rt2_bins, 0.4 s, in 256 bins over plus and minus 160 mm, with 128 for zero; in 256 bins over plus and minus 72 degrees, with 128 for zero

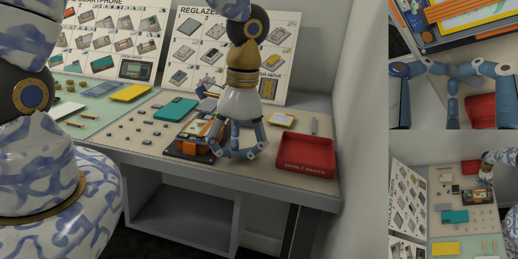R 364 -212 14, -1 0 -100, 82 -57 -1, 21, tips 0 -20 132, 16 9 132, -15 8 132. Base. Camera -152 -419 324, 78 46 -42, 52 -85 3

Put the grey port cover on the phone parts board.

0 128 128 125 130 129 129 220 128 128 128 128 128 128 128 128 128 128 128 128
